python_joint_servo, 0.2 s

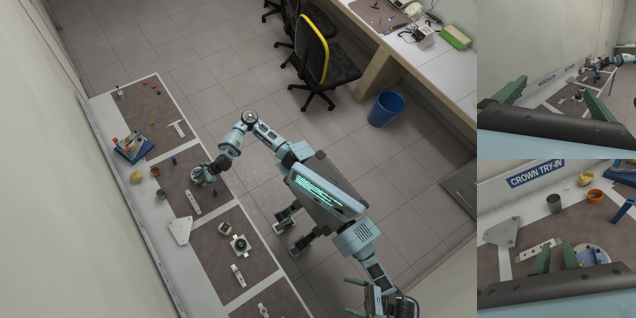R joints 142 82 -109 118 -129 62 62, 566 -463 959, 73 -21 -66, -26 -97 1, 24. L joints 33 73 64 118 -52 70 -26, 346 386 1273, 67 -73 -7, -71 -62 -33, 110. Torso joints 343. Base. Camera 779 183 2513, -28 -36 -89, -84 54 4
right.servo_j([2.485, 1.427, -1.901, 2.065, -2.245, 1.089, 1.074])
right.gripper.move(0.024)
left.servo_j([0.577, 1.274, 1.123, 2.067, -0.899, 1.223, -0.458])
left.gripper.move(0.110)
torso.move(0.343)
base.move(0.000, 0.000, 0.000)

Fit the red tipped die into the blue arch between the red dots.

right.servo_j([2.454, 1.306, -1.889, 2.038, -2.310, 1.238, 1.303])
left.servo_j([0.576, 1.274, 1.122, 2.066, -0.898, 1.223, -0.459])
